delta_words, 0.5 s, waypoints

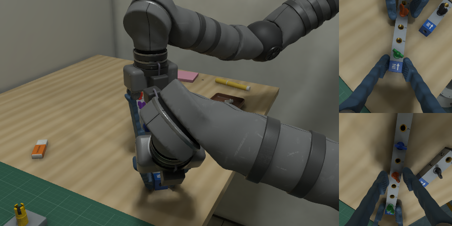R -34 363 596, 0 100 0, 88 0 48, 29. L -13 387 487, -11 81 58, 98 0 19, 24. Camera 1207, 1 46 89, 100 -1 0

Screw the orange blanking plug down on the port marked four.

R right 0 ccw 1 close 29 L right 0 tipaway 0 close 24
